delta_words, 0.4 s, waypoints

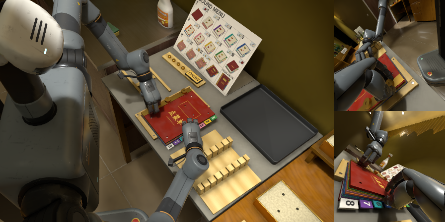R 73 1000 672, -1 77 64, -2 -64 77, 12, tips 17 33 124, 25 61 125, 6 61 124, -14 61 121. L -80 993 779, 1 100 1, -50 0 87, 16, tips 17 -29 123, 25 -61 124, 6 -63 124, -13 -41 57. Base. Camera 1042, -1 79 61, 100 1 0

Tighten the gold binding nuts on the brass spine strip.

R away 1 close 2t501503500i500501500m500499500r500499500 L away 1 cw 15 close 15t502473490i499512496m500514494r500499499
